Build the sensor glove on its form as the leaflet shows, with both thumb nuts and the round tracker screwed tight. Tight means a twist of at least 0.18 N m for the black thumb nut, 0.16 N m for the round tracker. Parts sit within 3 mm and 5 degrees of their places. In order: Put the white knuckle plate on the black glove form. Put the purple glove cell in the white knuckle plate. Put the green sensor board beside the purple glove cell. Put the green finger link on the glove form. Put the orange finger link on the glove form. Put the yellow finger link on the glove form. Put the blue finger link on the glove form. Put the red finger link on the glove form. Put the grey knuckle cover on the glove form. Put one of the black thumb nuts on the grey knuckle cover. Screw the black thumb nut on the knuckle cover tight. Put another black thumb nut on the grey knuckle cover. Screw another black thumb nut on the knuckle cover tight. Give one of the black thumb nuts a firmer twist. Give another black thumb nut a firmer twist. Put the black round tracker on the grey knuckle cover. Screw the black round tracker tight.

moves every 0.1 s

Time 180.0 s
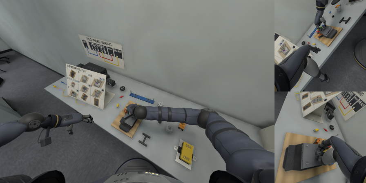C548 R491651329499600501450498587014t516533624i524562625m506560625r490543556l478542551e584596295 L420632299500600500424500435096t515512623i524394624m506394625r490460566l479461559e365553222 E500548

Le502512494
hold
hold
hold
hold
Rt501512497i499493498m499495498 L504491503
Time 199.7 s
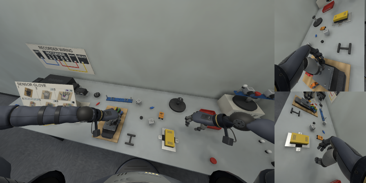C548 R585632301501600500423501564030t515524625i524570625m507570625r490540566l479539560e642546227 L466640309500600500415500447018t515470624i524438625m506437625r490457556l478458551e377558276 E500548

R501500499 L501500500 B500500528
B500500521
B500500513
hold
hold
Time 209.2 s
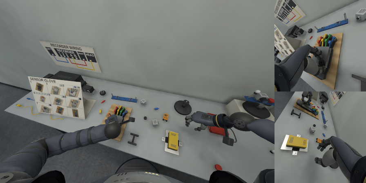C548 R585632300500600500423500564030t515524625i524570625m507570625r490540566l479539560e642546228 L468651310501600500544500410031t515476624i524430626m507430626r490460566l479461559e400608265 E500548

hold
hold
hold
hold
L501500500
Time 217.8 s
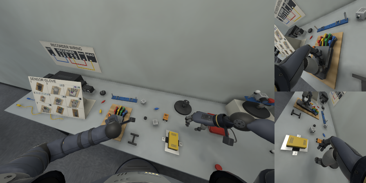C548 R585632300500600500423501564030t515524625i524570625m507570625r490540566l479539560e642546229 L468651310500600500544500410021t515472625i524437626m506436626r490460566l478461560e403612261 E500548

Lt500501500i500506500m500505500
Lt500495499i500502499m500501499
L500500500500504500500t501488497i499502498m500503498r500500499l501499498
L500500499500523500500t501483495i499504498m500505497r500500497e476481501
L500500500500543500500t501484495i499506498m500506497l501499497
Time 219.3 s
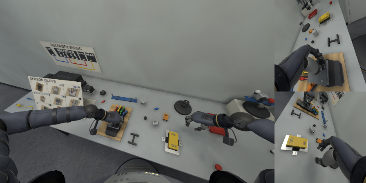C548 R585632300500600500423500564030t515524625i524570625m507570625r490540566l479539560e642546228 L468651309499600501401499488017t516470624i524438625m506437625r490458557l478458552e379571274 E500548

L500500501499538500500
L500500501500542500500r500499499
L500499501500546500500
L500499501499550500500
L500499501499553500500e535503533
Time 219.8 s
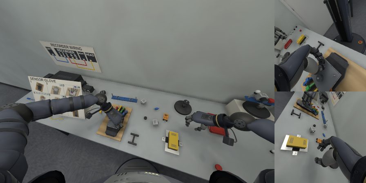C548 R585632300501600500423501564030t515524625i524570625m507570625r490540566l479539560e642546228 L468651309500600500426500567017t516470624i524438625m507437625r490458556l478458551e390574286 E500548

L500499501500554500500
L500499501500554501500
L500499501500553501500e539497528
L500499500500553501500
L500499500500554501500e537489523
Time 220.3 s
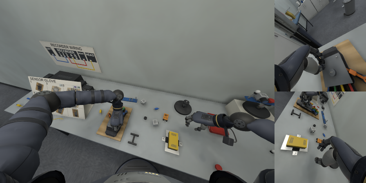C548 R585632300500600500423501564030t515524625i524570625m507570625r490540566l479539560e642546228 L468651309501600501518499598017t516470624i524438625m507437625r490458556l478458551e409573301 E500548

L500499501500554501500
L500499501500553501500e530489515
L500499500500541501500
L500499500500520501500
Lt499489497i499505499m499507498r500499500
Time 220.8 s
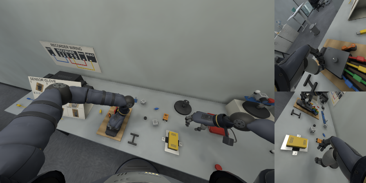C548 R585632300500600500423501564030t515524625i524570625m507570625r490540566l479539560e642546228 L468651310500600500576500564017t516470624i524438625m507436625r490457556l478458551e422568308 E500548

Lt499491498i499504499m499506498
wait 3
L500499500
hold
hold
Lt500495499i500502499m500503499
Lt501500500i500501500m500501500
Lt500501500i500499500m500498500
Lt500503500i500497500m500497500
Lt500504500i500496500m500496500
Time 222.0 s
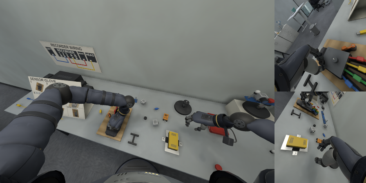C548 R585632300500600500423501564030t515524625i524570625m507570625r490540566l479539560e642546228 L468651310500600500576500565023t515473625i524436625m506434626r490457556l478458551e422568308 E500548

L500500500500496500500t500504500i500494500m500495500r500501502l500501501
L500500499500477500500m500497500r500500504l501503503
L500500499500458500500r500501504l501502505
L499501500500450500500m501500500r500503504l500501503e473507487
L498501500500448500500r500503504l500500502
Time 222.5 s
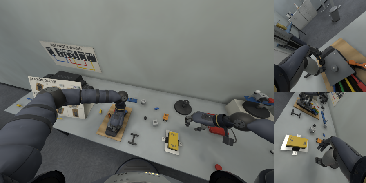C548 R585632300500600500423501564030t515524625i524570625m507570625r490540566l479539560e642546228 L468651309500600500523500597031t515476625i524430625m506430626r490459561l478461555e415571305 E500548

L499500500500448500500r500501505l500500502e466504481
L500500500500448499500
L500500500500448499500r500500502l500500502e462500475
L499500499500447499500r500500501
L499500499501447500500l500500502
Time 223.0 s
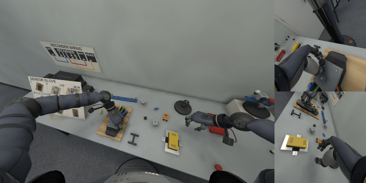C548 R585632300500600500423501564030t515524625i524570625m507570625r490540566l479539560e642546228 L468651310499600500430500571031t515476625i524430625m507430626r490460566l478461558e395572292 E500548

L500500499501448500500l501500502e466495469
L500499500501451499500
L500500500501454499500
L500500499501458499500
L501500498500463499500e486501479
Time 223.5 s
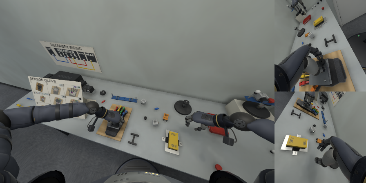C548 R585632300500600500423501564030t515524625i524570625m507570625r490540566l479539560e642546228 L467651310499600500400499491031t515476625i524430625m507430626r490460566l479461560e381569277 E500548

L501500498500465499500e489514475
L501500498500464500500e492528468
L501499499501462500500e497536465
L500500500501461500500
L500500500501456500500
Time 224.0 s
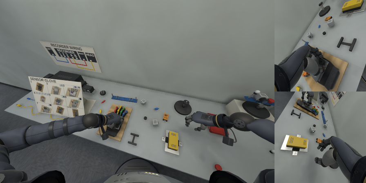C548 R585632301500600500423501564030t515524625i524570625m507570625r490540566l479539560e642546229 L468651309500600499431499428031t515476625i524430625m507430626r490460566l479461560e378583262 E500548

L500500501501452500500
L500500501500449500500
L501500500500448501500
L501500500500447501500
L501500499500449501500e549544502
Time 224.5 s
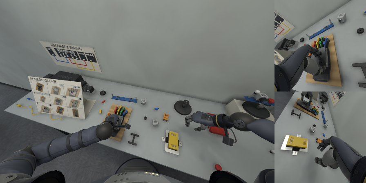C548 R585632300500600500423501564030t515524625i524570625m507570625r490540566l479539560e642546229 L468651310501600500521500402030t515476625i524430625m507431626r490460566l479461560e394606256 E500548

L501501499500467501500
L501501499
hold
L500500499499500501500
hold
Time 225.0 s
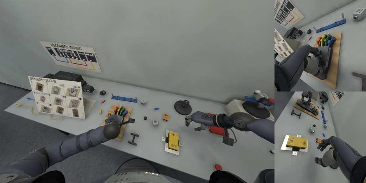C548 R585632300501600500423501564030t515524625i524570625m507570625r490540566l479539560e642546229 L468651309500600500540500408031t515476625i524430625m507431626r490460566l479461560e403613257 E500548

hold
L500500500
hold
hold
L499501500
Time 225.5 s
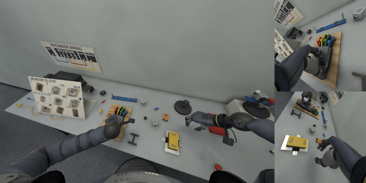C548 R585632300500600500423501564030t515524625i524570625m507570625r490540566l479539560e642546228 L468651309500600500540500408031t515476625i524430625m507431626r490460566l479461560e403613257 E500548

hold
hold
hold
Lt500494500i499505500m500506500
hold
Lt500494500i500505500m500506500
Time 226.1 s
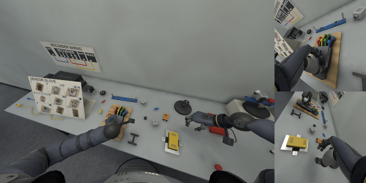C548 R585632300500600500423501564030t515524625i524570625m507570625r490540566l479539560e642546228 L468651309500600500540500408022t515473625i523435625m507436626r490460566l479461560e403613257 E500548

Lt500500499i500505500m500506500
Li500505500m500506500
Li500503500m500501499
L500500500t500491498i500501499m499502498l500500499
L500500499500504500500t501485497i499503498m499504497r500500497l500500498
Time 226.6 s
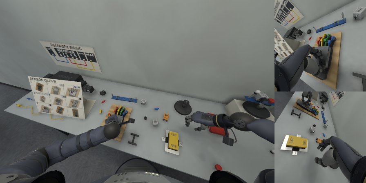C548 R585632300500600500423501564030t515524625i524570625m507570625r490540566l479539560e642546228 L468651309500600500539500408019t515473624i524438625m506438625r490460566l479461559e403613257 E500548

L500500500500523500500t501482496i499505498m499507497l500500497
L500499501500542500500i499507498r500500497
L499499501500551499500t501485496r500500497l501499497e454455501
L499500501500553499500r500500497
L500500500500552499500r500500497l501499498
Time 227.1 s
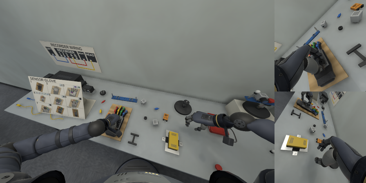C548 R585632300500600500423501564030t515524625i524570625m507570625r490540566l479539560e642546228 L468651310499600500458499409017t516471624i524437625m506439625r490460561l479460555e385596257 E500548

L500500499500550499500t499486496r500500497l500500498
L500500499500545499500e487463517
L499500500500540499500r500499498l500500498
L500499500499538499500e499472525
L500499500499537500500e504471531
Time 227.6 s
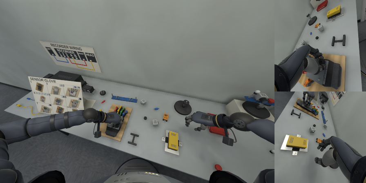C548 R585632300500600500423501564030t515524625i524570625m507570625r490540566l479539560e642546229 L468651309499600500406499467017t515470624i524437625m506439625r491459558l479460552e378577267 E500548

L499500500500536500500r499499499l500499499e508476530
L499500500500537500500
L499500500499541500500
L499499500499545500500i498509497r500499499l500499499
L499499500499548500500
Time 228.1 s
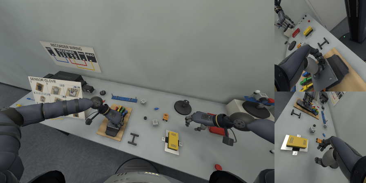C548 R585632300500600500423501564030t515524625i524570625m507570625r490540566l479539560e642546228 L468651310500600501410499543017t515470624i524437625m506438625r490458556l478458551e385573281 E500548

L499500500499551500500e531505531
L499500500500553500500
L499499500500553501500e537500531
L499499500500553501500
L499499500500553501500e537496525
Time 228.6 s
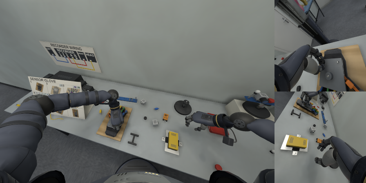C548 R585632300500600500423501564030t515524625i524570625m507570625r490540566l479539560e642546228 L468651309501600501488500599017t515470624i523437625m505438625r490458556l478458551e403574297 E500548

L499499500500552501500
L499499500500552501500
L499499500500552501500e529492516
L499499500500549501500
L499499500500531501500
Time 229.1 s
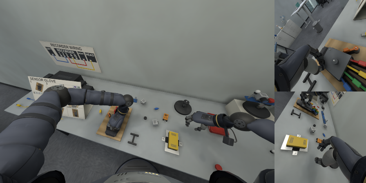C548 R585632300500600500423500564030t515524625i524570625m507570625r490540566l479539560e642546228 L467651309500600500574500568017t514471624i523437625m505439625r490458556l478458551e419571307 E500548

L499499501500511500500
hold
hold
L500500500500500500500
hold
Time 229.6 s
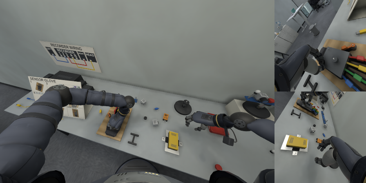C548 R585632300500600500423500564030t515524625i524570625m507570625r490540566l479539560e642546228 L468651309500600500577500563017t514471624i523438625m505439625r490458556l478458551e421570307 E500548

hold
hold
L500500500500500500500
hold
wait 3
L499500500500499500500t501493498i500504499m500503499
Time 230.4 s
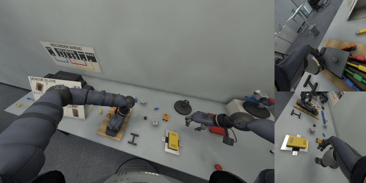C548 R585632300500600500423501564030t515524625i524570625m507570625r490540566l479539560e642546228 L468651309500600500577500563017t514471624i523438625m505439625r490458556l478458551e421570307 E500548

L499499501500498500500t501500500i500501500m500501500
Lt500501500i500498500m500498500
L499500500501499500500t500502500i500497500m500497500
Lt500503500i500496500m500496500
L500500500500496500500t501504500i500495500m500494500r500501502l500501501
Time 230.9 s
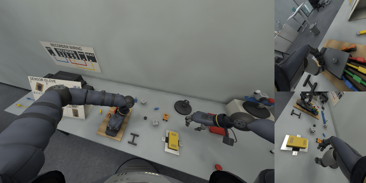C548 R585632300500600500423501564030t515524625i524570625m507570625r490540566l479539560e642546228 L467651310500600501576500565025t514475624i523434625m505434626r490458556l478458551e421570307 E500548

L500500500500478500500r500503503l501503503
L500500499500458499500t501501500m501497500r500501506l500501504
L500500499500450499500r500501504l500501503e475508487
L499500500500448500500r500500503l500501505
L499500500500448500500r500500502e468504482
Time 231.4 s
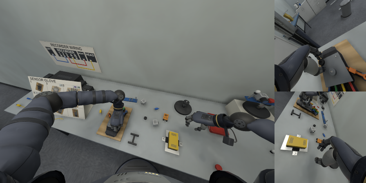C548 R585632300500600500423501564030t515524625i524570625m507570625r490540566l479539560e642546228 L468651309499600501503499600031t515476624i523431625m506431626r490460562l478461557e411574302 E500548

L500500500500448499500r500500502l501500504
L500500500500448499500r500500502
L500500499500448499500r500500502e463499471
L499500499501448499500r500500502
L500500500501449499500
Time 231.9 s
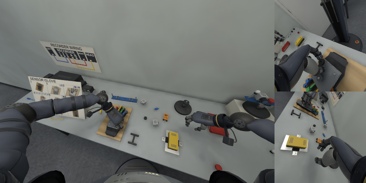C548 R585632300500600500423501564030t515524625i524570625m507570625r490540566l479539560e642546228 L467651310499600500418499557031t515476624i523431625m506431626r490460566l479461560e392575287 E500548

L500500500500451499500e471495470
L500499499501453499500
L500500499501457500500
L501500499500461499500e486503477
L502499498500463499500e489516472
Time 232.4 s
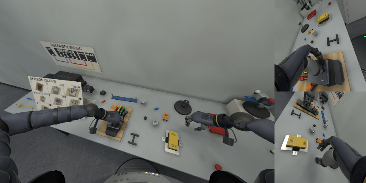C548 R585632300500600500423501564030t515524625i524570625m507570625r490540566l479539560e642546228 L467651310499600499403499478031t515476624i523431625m506430626r490460566l479461560e380573273 E500548

L501499498501463499500e493528466
L500500500501462500500e498534466
L500500500501460500500
L500500500501456500500
L501500501501452500500
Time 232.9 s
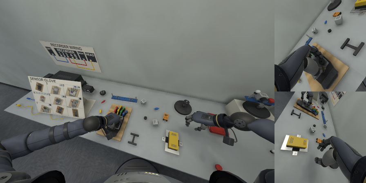C548 R585632300500600500423501564030t515524625i524570625m507570625r490540566l479539560e642546228 L467651309500600500446500416031t515476624i523431625m506430626r490460566l479461560e380589257 E500548

L501500501501449501500
L501499500500448501500
L501499500500447500500
L501500499500452501500
L500501499500472502500e531522502
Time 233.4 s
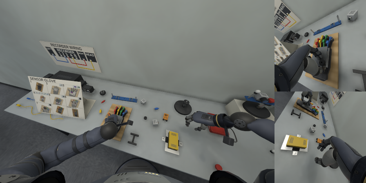C548 R585632301500600500423501564030t515524625i524570625m507570625r490540566l479539560e642546228 L467651310501600500535500406030t515476624i523431625m506431625r490460566l479461560e400613253 E500548

hold
hold
L500501499499500500500
L500500499
hold
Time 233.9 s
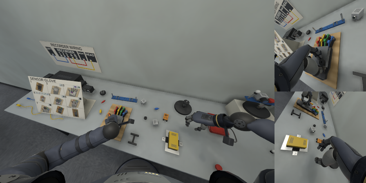C548 R585632300500600500423501564030t515524625i524570625m507570625r490540566l479539560e642546228 L467651310500600500537500407031t515476624i523431625m506431625r490460566l479461560e403615254 E500548

hold
Lt500499500m500501500
Lt500495500i500504500m500505500
Lt500495500
Lt500495500i500504500m500506500
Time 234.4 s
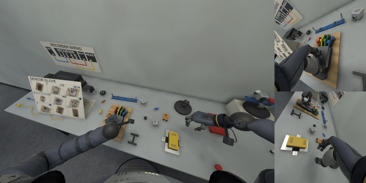C548 R585632300500600500423501564030t515524625i524570625m507570625r490540566l479539560e642546228 L467651309500600500537500407023t515473625i523434625m506435626r490460566l479461560e403615254 E500548

Lt500501500i500504500m500506500
Lt500501500i500504500m500506500
Li500505500m500501500
Lt500494499i500501499m500502498
L501500499500504500500t501489498i500502499m500504498r500499498l500500498
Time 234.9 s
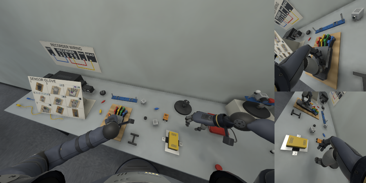C548 R585632300500600500423501564030t515524625i524570625m507570625r490540566l479539560e642546228 L468651309500600500536500407020t515473625i524437625m506438625r490460566l479461560e403615254 E500548

L501500499500523500500t501488497i499503498m500505497r500500497
L500500500500542500500i499505499m500506498r500500497l501500497
L500500500500550500500r500500497e454456503
L500500500500552499500r500500497l501500498
L500500500500551499500t500488497i499506498m499507497r500500497l500500498
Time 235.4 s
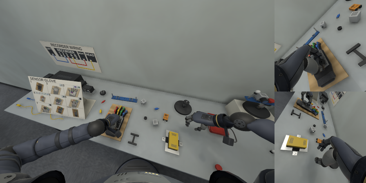C548 R585632300500600500423501564030t515524625i524570625m507570625r490540566l479539560e642546228 L468651310499600500456500410018t516471624i524437625m507439625r490460561l479460556e385597255 E500548

L500500499499550499500t500486496i499507498m499508497r500500497l500500498
L500500499499545499500l500500498
L500500499500539499500r500499497l500499498e493470522
L499500499500537500500l500499498
L499500500499537500500
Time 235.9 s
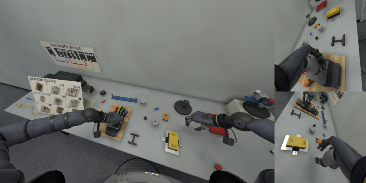C548 R585632300500600500423501564030t515524625i524570625m507570625r490540566l479539560e642546228 L468651309499600500405499469017t515470624i524437625m506439626r491459557l479459552e378580265 E500548

L499500500499537500500
L499500500500539500500t500487497r499499499l500499499
L499500500500545500500
L499500500499549500500
L499500500499551501500t499488496r500498499
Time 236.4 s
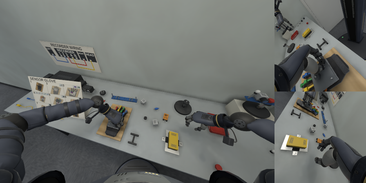C548 R585632300500600500423501564030t515524625i524570625m507570625r490540566l479539560e642546228 L468651310500600501413500549017t516470624i524437625m506438626r490458556l478458551e386579279 E500548

L499500499500552501500e533503534
L499500500500553501500
L499500500499553501500t500488497
L499500500500552501500t500490497i499506498m501507497e536496529
L499500500500552501500t500491498i499505498e534489527
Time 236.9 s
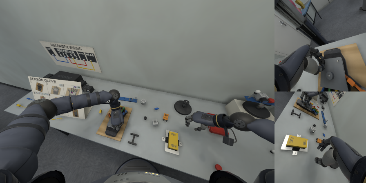C548 R585632300500600500423501564030t515524625i524570625m507570625r490540566l479539560e642546228 L468651309500600500494500600018t514471624i524438625m506438626r490457556l478458551e404579296 E500548

L499500501500552501500
L499500501500552501500t501489497
L499500501500552500500t502487497i499506499m499508497e525491515
L499499501500545500500t502486496i499506498e520485514
L499499501500525501500
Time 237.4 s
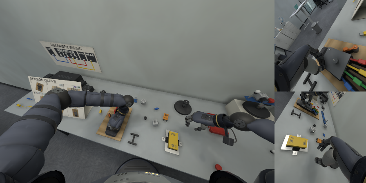C548 R585632300500600500423501564030t515524625i524570625m507570625r490540566l479539560e642546228 L467651309500600500575500566017t514471624i524438625m506438626r490457556l478458551e419574306 E500548

Lm500508497
hold
hold
L499500500500500500500
hold
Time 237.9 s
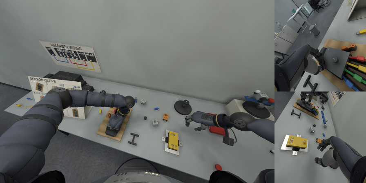C548 R585632300500600500423500564030t515524625i524570625m507570625r490540566l479539560e642546228 L467651309499600500577501563017t514471624i524438625m506439626r490457556l478458551e420573306 E500548

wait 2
Lt502489497i499504499m500506498
L500500501501498499500t501496499i500501499m500502499
Lt500501500i500499500m500499500
Lt500502500i500498500m500498500
Lt500503500i500497500m500497500
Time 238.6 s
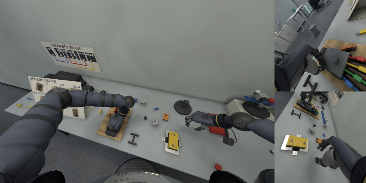C548 R585632301500600500423500564030t515524625i524570625m507570625r490540566l479539560e642546229 L467651310500600500577500564021t513473624i524437625m505437626r490457556l478458551e420573306 E500548

L500500500500495500500t500504500i500496500m500496500
L501501499500477500500t501503500i500496500m500493499r500502504l500501502
L501501499500459499500i500497501m501495499l501502506
L499500500500451499500i500498501r500502507l500501504e476507487
L499500500500449499500t501500500r500500504
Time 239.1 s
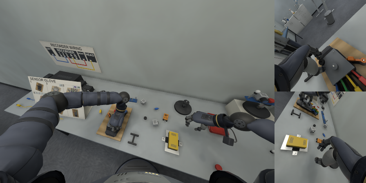C548 R585632300500600500423500564030t515524625i524570625m507570625r490540566l479539560e642546228 L468651309500600500534500594030t514476624i524431625m506429625r490459561l478460556e414576302 E500548

L500500500500449499500i500499500m500501500r500500504l500500502
L500500499500449500500r500500502e467503479
L500500499500449500500r500500502
L500500500500449499500r500500502l500500502
L500500499501449499500e464498469
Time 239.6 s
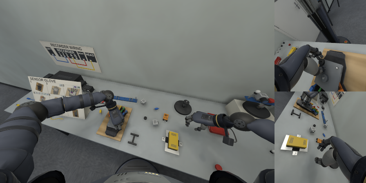C548 R585632300500600500423501564030t515524625i524570625m507570625r490540566l479539560e642546228 L468651310499600500441500581031t515476624i524430625m506430625r490459565l478460558e396578290 E500548

L499500499501449499500r500501501
L500500499501449499500l501501501
L500499500501450499500
L501499499500454499500
L501500498500457499500e485509469
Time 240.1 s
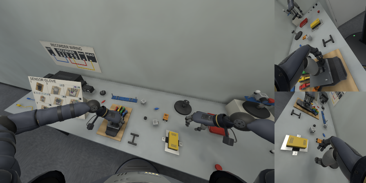C548 R585632300500600500423501564030t515524625i524570625m507570625r490540566l479539560e642546229 L467651310499600499400499500031t515476624i524430625m506430625r490460566l479461560e381576274 E500548

L502500498501459499500e490524463
L501500499501459499500e497533460
L500500500501458500500e503536463
L500500500501456500500
L500499501501454500500
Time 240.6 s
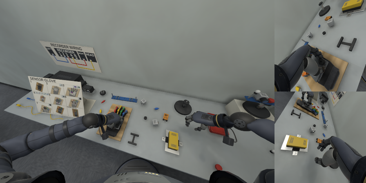C548 R585632301500600500423501564030t515524625i524570625m507570625r490540566l479539560e642546228 L468651309500600499431500428031t515476624i524430625m506430625r490460566l479461560e381592255 E500548

L500499501501451501500
L501500500501449501500
L501500500501449501500
L501499499500452501500
L500499499500468501500
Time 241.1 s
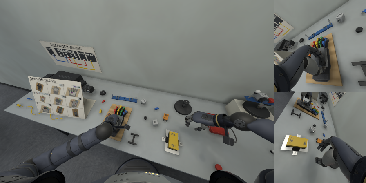C548 R585632301500600500423501564030t515524625i524570625m507570625r490540566l479539560e642546229 L467651310501600500518500402030t515476624i524430625m506431625r490460566l479461560e401615247 E500548

hold
L500501500
hold
hold
hold
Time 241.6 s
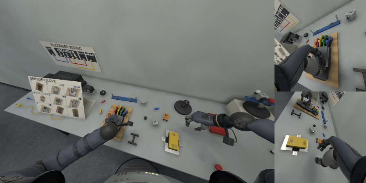C548 R585632300500600500423501564030t515524625i524570625m507570625r490540566l479539560e642546228 L468651309500600500527500404030t515476624i524430625m506431625r490460566l479461560e405618246 E500548

L502500500
hold
hold
hold
Lt500495500i500505500m500504500
hold
